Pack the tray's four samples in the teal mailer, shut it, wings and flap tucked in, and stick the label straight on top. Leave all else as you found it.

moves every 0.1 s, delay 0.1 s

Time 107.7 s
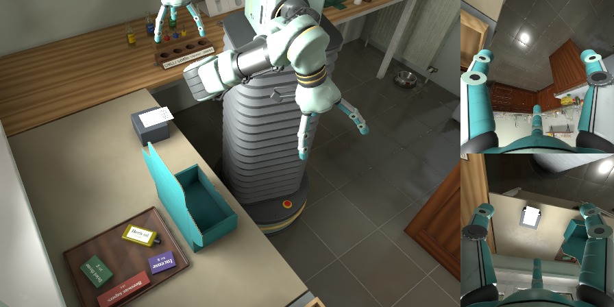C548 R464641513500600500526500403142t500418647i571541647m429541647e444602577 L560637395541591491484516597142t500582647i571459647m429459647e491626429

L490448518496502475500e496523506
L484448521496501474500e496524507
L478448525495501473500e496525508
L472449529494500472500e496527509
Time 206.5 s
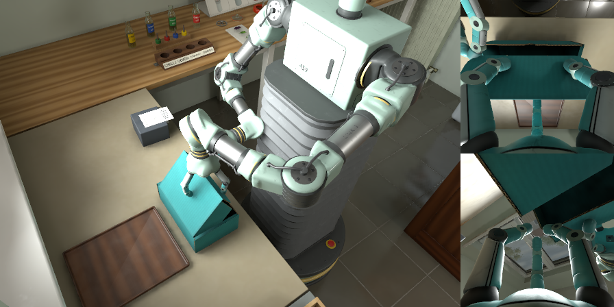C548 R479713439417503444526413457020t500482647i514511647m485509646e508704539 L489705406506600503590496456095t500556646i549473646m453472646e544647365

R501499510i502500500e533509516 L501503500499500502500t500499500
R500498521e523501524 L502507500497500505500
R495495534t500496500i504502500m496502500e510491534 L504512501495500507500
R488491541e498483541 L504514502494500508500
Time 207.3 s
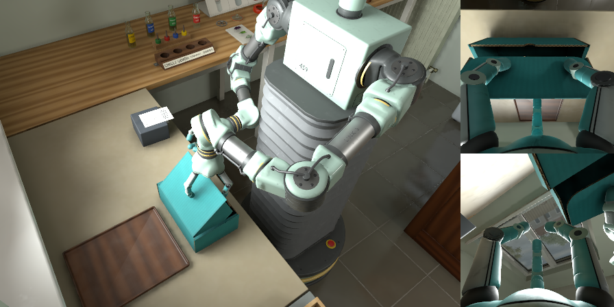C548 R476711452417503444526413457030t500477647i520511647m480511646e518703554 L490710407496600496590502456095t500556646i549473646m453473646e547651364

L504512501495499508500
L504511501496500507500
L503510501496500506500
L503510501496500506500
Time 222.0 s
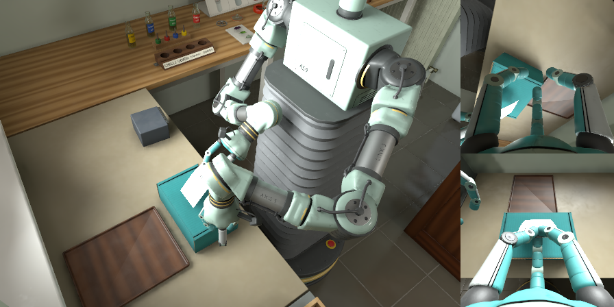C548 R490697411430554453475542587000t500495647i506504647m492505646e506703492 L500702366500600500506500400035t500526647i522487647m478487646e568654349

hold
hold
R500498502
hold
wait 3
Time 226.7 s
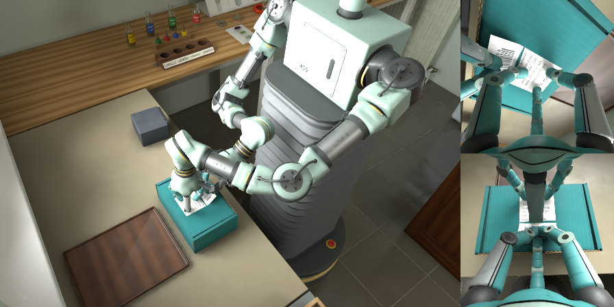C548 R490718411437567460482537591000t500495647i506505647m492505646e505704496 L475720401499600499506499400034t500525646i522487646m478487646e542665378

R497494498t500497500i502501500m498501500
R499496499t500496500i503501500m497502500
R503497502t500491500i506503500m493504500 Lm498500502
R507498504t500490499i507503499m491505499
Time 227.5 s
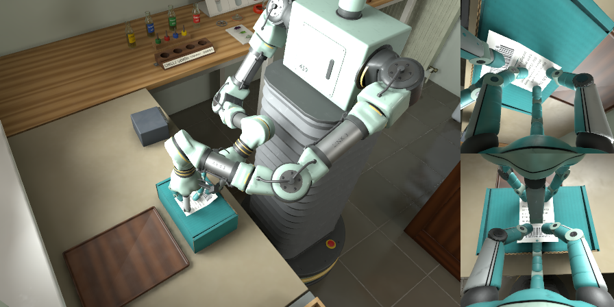C548 R490717411437567460482537591023t500483646i515509646m479512647e506704495 L475720401499600500506500400033t500525646i522487646m481488646e542665378

R519498512m501500498
R520499512m502499498 Lt500504502m491499503
R519499512m503499498
R514499509m504498500 Lm491499503
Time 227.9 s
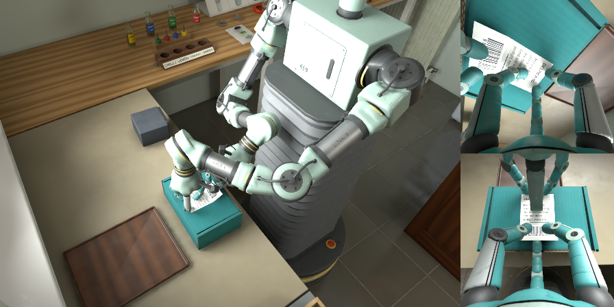C548 R496716414437567460482537591024t500482647i515509646m479512646e510707497 L475720401499600500506500400031t500523646i522487646m482488646e542665378

Rm505497501 Lt500505502m490498503
Lt500506502m489498503
hold
R500499500 Lm488498503
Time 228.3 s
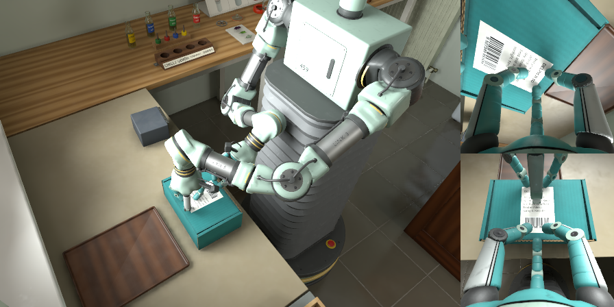C548 R499716417437567460482537591021t500482647i515509646m483510646e513708498 L475720401499600500506500400031t500523646i522487646m481488646e542665378

Lt500507503i501500501m488498503
Lm488498503
Lt500508503m488497503
R500499499 Li501500501m489497503
hold
Lt500509502
Lm491496503
Lm493496502
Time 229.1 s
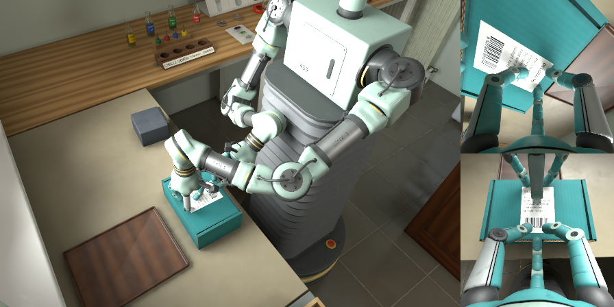C548 R499716416437567460482537591020t500482647i515509646m485509646e513708498 L475720401499600500506500400035t500525646i522488647m476488647e542665378

Lm494496503
hold
Lt500507503m495496503
R497499505t500497499i503502500m497502500 L502507499500500499500i502499500
R492497515499500501500 L501507500500502499500t500506502
R484494529498500503500t500494500i506503500m494503500 L501504501t500506502m496496502
R475491543497500505500 L501498501i499500500
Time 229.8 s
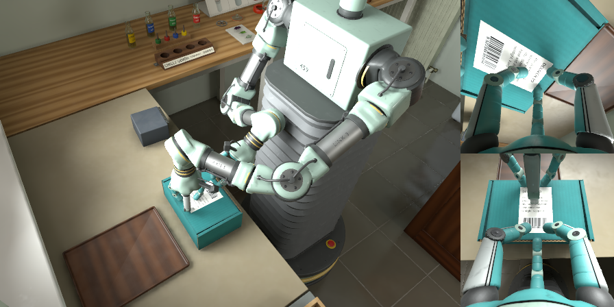C548 R498716418437566460482537591025t500480646i518510646m482510646e512708499 L475720401499600500505500400037t500527647i523487647m476488647e542665378

R467489553496500506500t500493500i506503500m494504500 L503491502
R461488559496500507500t500495500 L505484503500501500500t500504502m497495502
R458487561495500507500t500493500i506504500m494504500 L514478509499501502500t500499500
R457487561496500507500t500495500 L529477518498501503500t500495499m503501499
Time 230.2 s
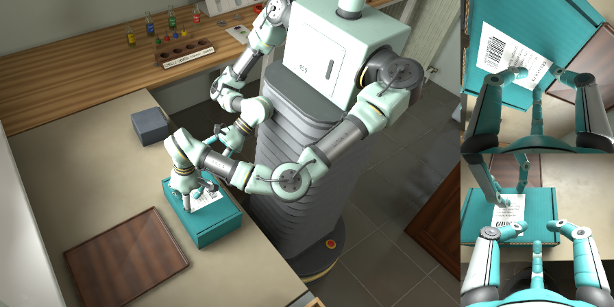C548 R487713434433561457479540589039t500472646i523513646m476514646e503705515 L475718402500600500504500400043t500532649i522487647m473484649e542664378

R456487560496501507500t500493500i507504500m493504500 L540482524498500503500t500494498m504503498
R456489557497501506500 L541492524498500503500
R457490552497500505500t500493500i507504500m493503500 L532501518m503502499
R460492546497500504500m495502500 L521509512
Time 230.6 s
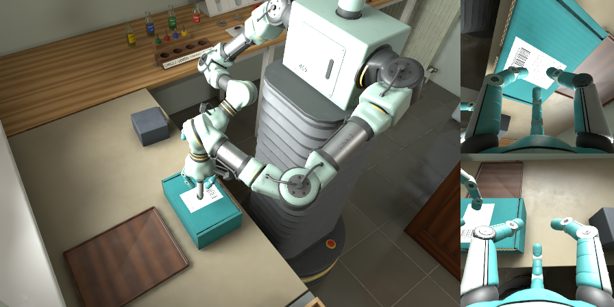C548 R474710452429554455477542588054t500465647i530517646m470518646e491693539 L486713408495600497504497400036t500526647i522487647m477486647e546662371

R466493539498500503500t500493500i506504500m494503500 L511514506e507515503
R473494531t500495500 L506515503
R481495522499500502500i503502500m497502500 L503515500
L502515500
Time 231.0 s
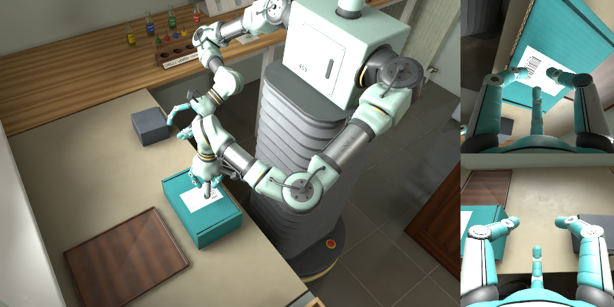C548 R463708464427551454476543587067t500458647i536521646m464520646e486677557 L489717410496600497504497400035t500526647i522487647m478487647e548666371

R496498506 L502514499
L502514500
L502510500
hold
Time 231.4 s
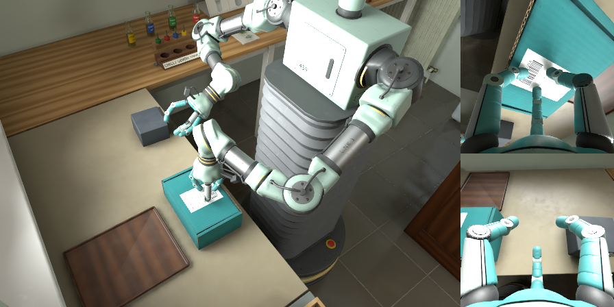C548 R461707467427550454475544586069t500457647i537522646m463521646e486673561 L489721411495600497504498400035t500526647i522488646m478487647e549669372

hold
hold
hold
hold
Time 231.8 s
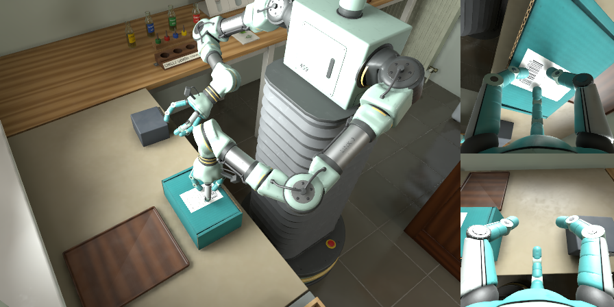C548 R461707467427550454475544586069t500457647i537522646m463521646e486673561 L489721411495600497504498400035t500526647i522488646m478487647e549669372

R501499499 Lt500499500
R501499498 Li501498502
Lm499500500
Lt500499499
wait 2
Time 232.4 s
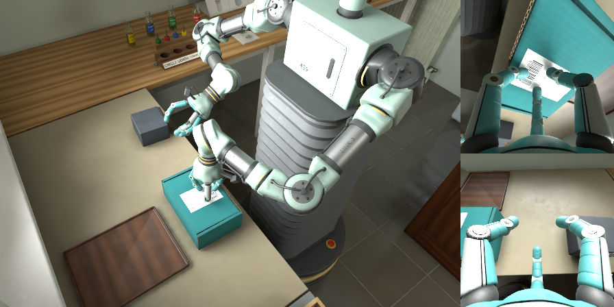C548 R461707466427550454475544586069t500457647i537522646m463521646e486673561 L489721411496600498504498400034t500525646i522488646m478488646e549669372

hold
Lt500498499i498500500m503501499
L502503497t500495498i493503498m508504497
L504493495t500491497i488505496m512506495
L509480488t500493498i490505497m509505496
L517466480t500500501i499500500m500500501
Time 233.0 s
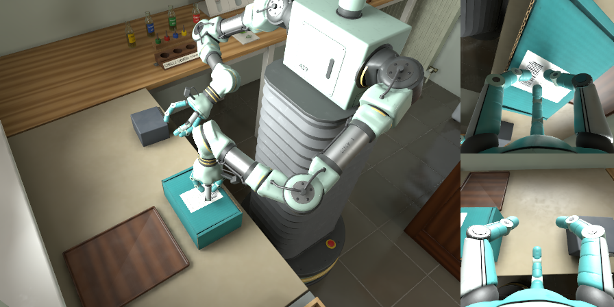C548 R460708466427550454475544586069t500457647i537522646m463521646e486674561 L490721410496600498504498400019t500519644i515491643m486492643e549669372

L527459469t500511503i511494504m488493504
L535460460t500514503i515492504m485491504e529474459
L540466453t500511502i512493503m488493503e538479458
L542473448t500508501i509495501m491495501
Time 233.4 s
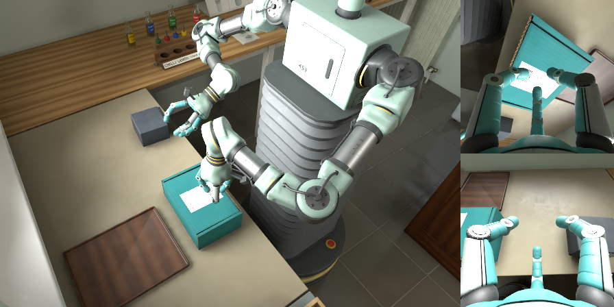C548 R461707466427550454475544586069t500457647i537522646m463521646e486674561 L497710401495600497504497400039t500528646i523487646m477487646e554661362

L543479447t500506500i507496500m494496500
L542483447t500507500i507496500m494496500
L539487451t500506500i506496500m494497500
L535490456t500506500i506497500m494497500e544495478
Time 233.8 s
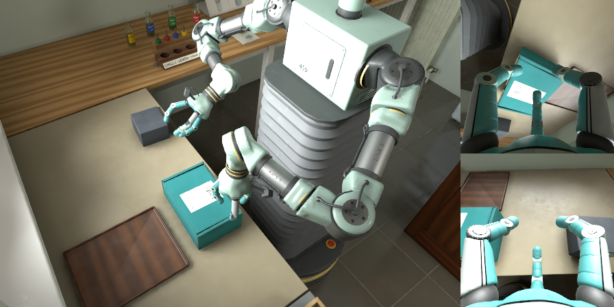C548 R461707466427550454475544586069t500457647i537522646m463521646e486673561 L509703384495600497504497400057t500537647i532482646m469482646e569656350

L530492463t500507500i506496500m494496500
L525495470t500506500i505497500m494497500
L518496478
Lt500502500i502499500
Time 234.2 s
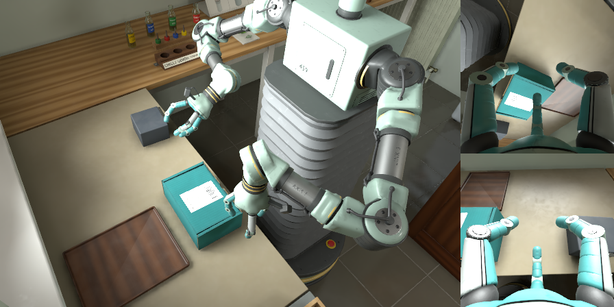C548 R461707466427550454475544586069t500457647i537522646m463521646e486674561 L518701373495600497504498400072t500544647i538478646m462478646e582654343

hold
hold
hold
hold
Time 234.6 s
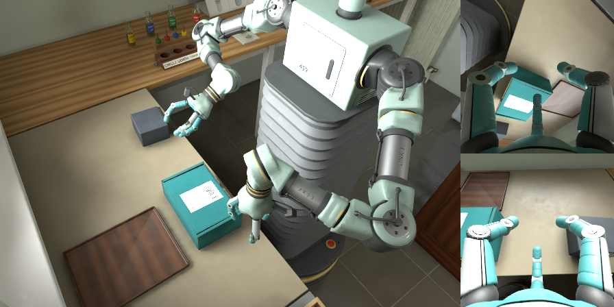C548 R461707466427550454475544586069t500457647i537522646m463521646e486674561 L520701371495600497504498400074t500545647i539478646m461478646e585654342

hold
hold
hold
hold
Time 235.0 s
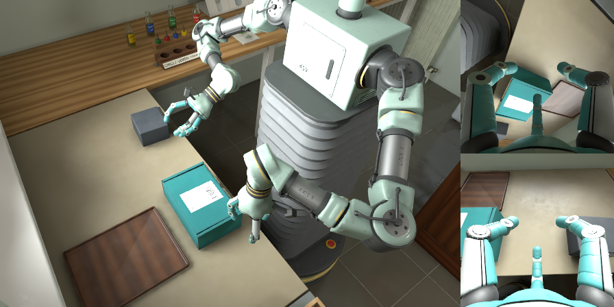C548 R461707466427550454475544586069t500457647i537522646m463521646e486674561 L520701370496600497504497400074t500545647i539478646m461478646e585654342

hold
hold
hold
hold
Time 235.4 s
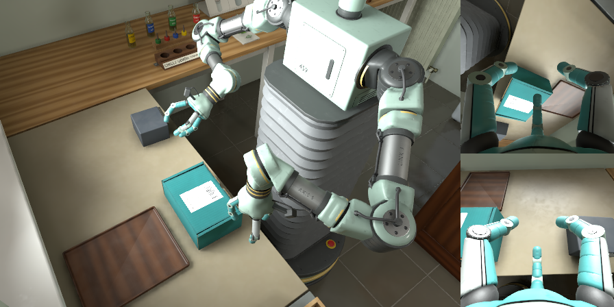C548 R461707466427550454475544586069t500457647i537522646m463521646e486674561 L520701370496600497504497400074t500545647i539478646m461478646e585654342

done
